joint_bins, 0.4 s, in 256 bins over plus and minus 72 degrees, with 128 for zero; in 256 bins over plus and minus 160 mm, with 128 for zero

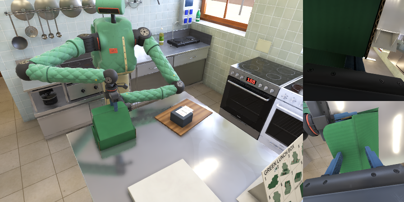R joints 90 48 -90 113 89 -89 -33, 717 -185 215, 1 0 -100, 99 14 1, 60. L joints 55 19 -89 113 -29 -98 86, 726 -100 108, 99 9 -11, -9 100 3, 2. Torso joints 763. Base. Camera 1715 -340 938, -76 31 -57, 37 93 1

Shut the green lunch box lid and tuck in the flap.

124 128 127 128 115 136 129 83 128 128 128 128 128 128 128 0 128 128 128 128
